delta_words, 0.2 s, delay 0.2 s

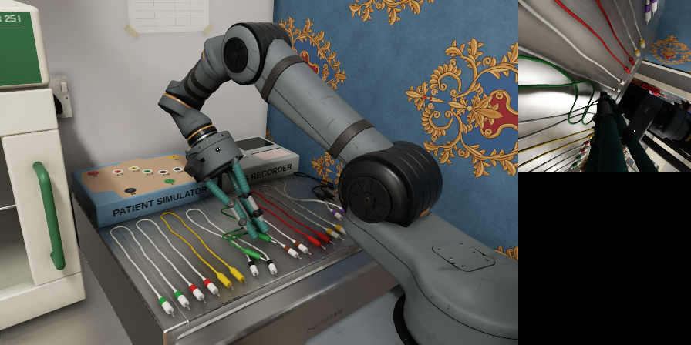R 21 421 665, 56 72 -41, 80 -35 48, 13. Camera 451, 2 41 91, 100 -5 0

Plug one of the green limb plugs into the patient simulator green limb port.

R right 12 down 6 near 9 cw 5 close 13
